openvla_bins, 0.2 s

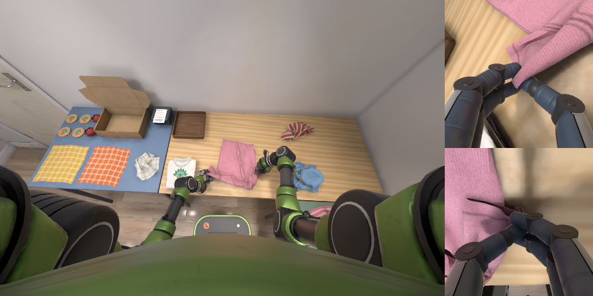R 236 139 1015, 0 45 89, 100 -1 0, 0, tips 0 1 142, 12 -1 145, -12 -4 144. L -93 155 1004, 23 -35 91, 42 88 23, 0, tips 0 6 146, 12 -6 147, -12 -5 146. Base. Head 0 63. Camera 1003, 0 -45 -89

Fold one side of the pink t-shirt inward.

133 127 120 132 129 129 0 128 127 129 128 128 129 128 129 129 128 128 128 128 128 128 0 128 128 128 128 128 128 128 128 128 128 128 128 128 128
